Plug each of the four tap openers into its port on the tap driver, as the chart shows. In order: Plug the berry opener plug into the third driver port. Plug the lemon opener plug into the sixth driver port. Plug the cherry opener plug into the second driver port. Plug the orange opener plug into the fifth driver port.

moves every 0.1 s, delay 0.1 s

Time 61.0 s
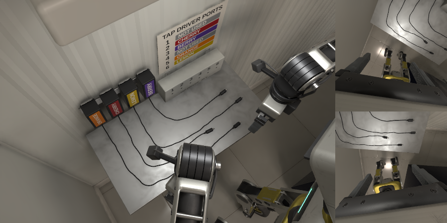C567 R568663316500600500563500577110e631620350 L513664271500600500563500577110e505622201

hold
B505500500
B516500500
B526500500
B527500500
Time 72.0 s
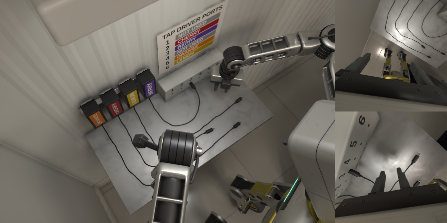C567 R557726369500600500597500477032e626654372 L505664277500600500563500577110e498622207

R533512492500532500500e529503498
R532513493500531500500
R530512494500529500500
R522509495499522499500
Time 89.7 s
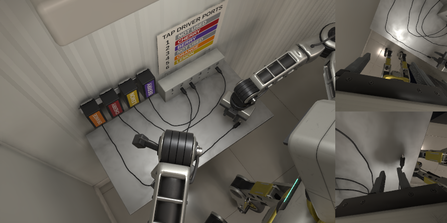C567 R565731341500600500577501436033e625652371 L505664277500600500563500577110e498622207

R518506489500516500500
R511504493500510500500
R505502497500505500500
R502501499500502499500
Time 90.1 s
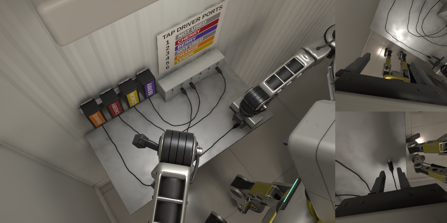C567 R572733336500600500562500421033e629653371 L505664277500600500563500577110e498622207

hold
hold
hold
R500506501
R500512501
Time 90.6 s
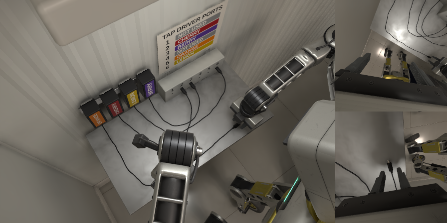C567 R572733336500600500561500421033e629653371 L505664277500600500563500577110e498622207

R500516501500499500500
R500517501
R500514501
R500509500
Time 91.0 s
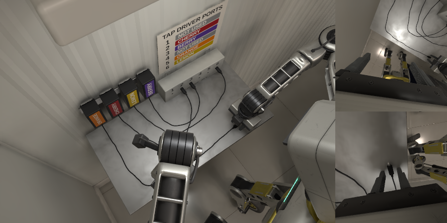C567 R572739337501600500562500421033e628656372 L505664277500600500563500577110e498622207

R500505500e503508502
R500502500e502508501
Re503505501
hold
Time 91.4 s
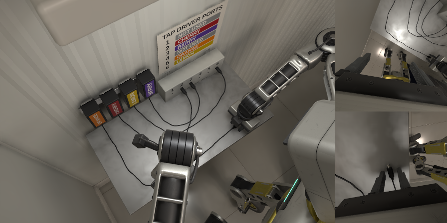C567 R572742337501600500562500421033e628659372 L505664277500600500563500577110e498622207

hold
R500500500500500500467
hold
hold
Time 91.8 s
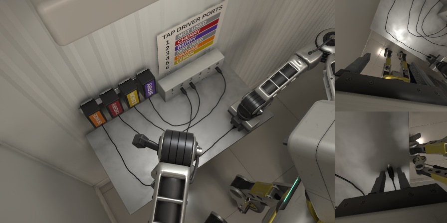C567 R572742337500600500562500421018e628659373 L505664277500600500563500577110e498622207

hold
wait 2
R500492500
R499484501500498500500
R497478508500490500500
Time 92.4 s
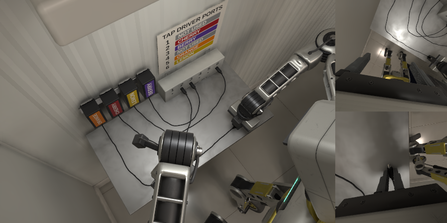C567 R572741337500600500562500421014e628659372 L505664278500600500563500577110e498622207

R494476515500481500500
R492479521500475500500
R491485524500471500500e506494499
R490489525500470500500e503494499
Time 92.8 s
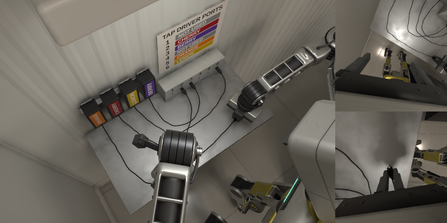C567 R570731342500600500579500439014e632656372 L505664277500600500563500577110e498622207

R490491526500469500500e501496499
R489493527501469500500
R488494528501470500500
R488496529500469500500
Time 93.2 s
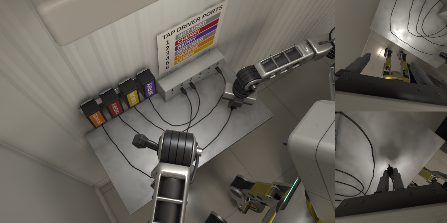C567 R565727354500600500598500479014e633654371 L505665277500600500563500577110e498623207

R488498531500469500500
R488501532500469500500
R487502533501470500500
R485505533501474500500e486500500
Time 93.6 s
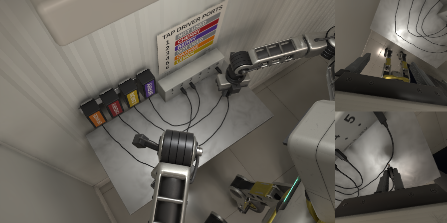C567 R560726367500600500597500524014e630655372 L505664277500600500563500577110e498622207

R484507532500480500500
R483509528500487501500
R485510522501493501500
R489507516501497500500
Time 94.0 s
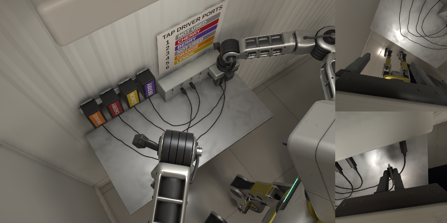C567 R554729380500600500585500552014e623657372 L505664277500600500563500577110e498623207

R493504511
hold
R499501502
hold
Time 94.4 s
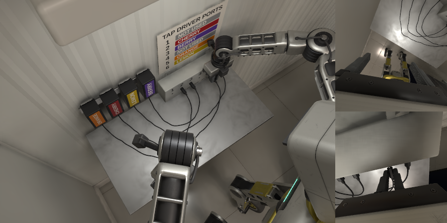C567 R550731385500600500584500554014e619658372 L505664277500600500563500577110e498623207

hold
R500499500500499500500
hold
hold
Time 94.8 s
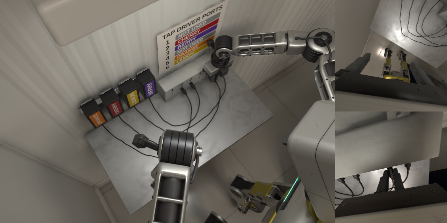C567 R550731386500600501583500555014e619658372 L505664277500600500563500577110e498623207

hold
R498500502
R496500505
R495500506
R495500506
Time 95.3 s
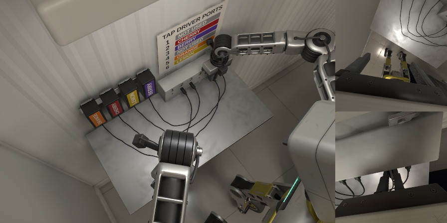C567 R549731387500600500583500555014e618659372 L505664277500600500563500577110e498623207

R496500507
R495500508
R494500509
R493500510501500501500
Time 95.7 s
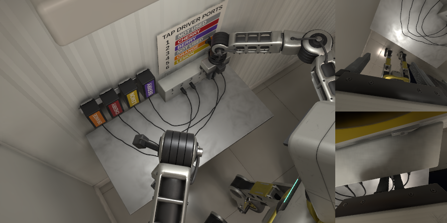C567 R548731389501600499583499555014e615659371 L505664277500600500563500577110e498623207

R493500510
hold
R498500504
R499500501
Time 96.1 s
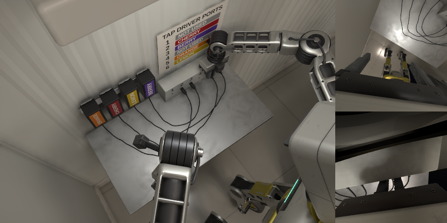C567 R547731390501600499583499555014e613660371 L506664277500600500563500577110e498623207

R500500499
R501500498
hold
hold
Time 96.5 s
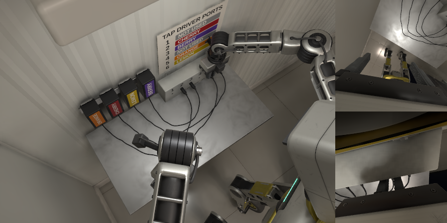C567 R547731390500600501583500555014e615659372 L505664278500600500563500577110e498623207

R501499498500500500518
hold
hold
hold
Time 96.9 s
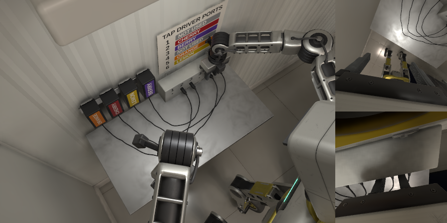C567 R547731389500600501583500555032e616659372 L505664277500600500563500577110e498623207

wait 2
R501492499
R503483496499500500517
R507474489
R512469482500500500540
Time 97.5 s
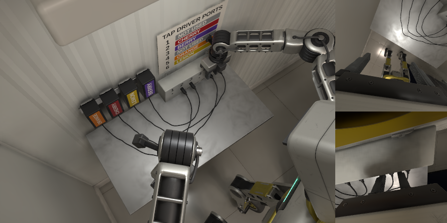C567 R548728389500600500583500555036e617658372 L505664278500600500563500577110e498623207

R517466475500500500532e523482499
R520467471500500500526e524482498
R519472472
R516478476500500499508
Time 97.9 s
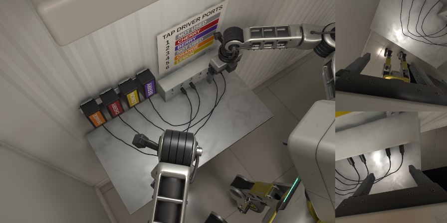C567 R555714379499600501583500555103e626651371 L505664277500600500563500577110e498622207

R511485483
R507491490
R503496495
R501498498
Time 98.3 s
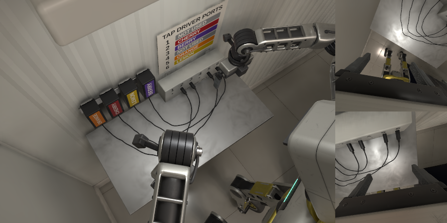C567 R560707371500600501583500555110e632649370 L505664277500600500563500577110e498622207

hold
hold
hold
hold
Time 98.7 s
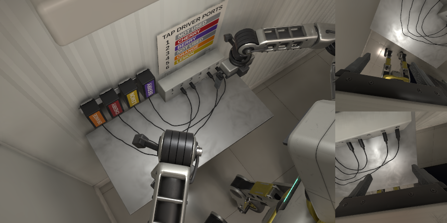C567 R560706371500600501583500555110e632648370 L505664277500600500563500577110e498622207

hold
hold
hold
hold
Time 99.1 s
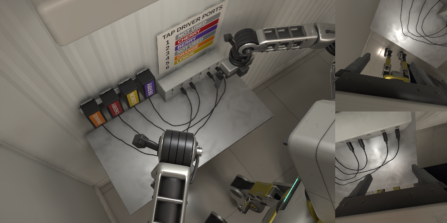C567 R560706371500600501583500555110e632649370 L505664277500600500563500577110e498622207

hold
hold
hold
hold
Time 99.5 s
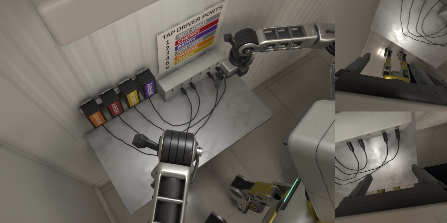C567 R560706371500600501583500555110e632649370 L505664277500600500563500577110e498622207

done
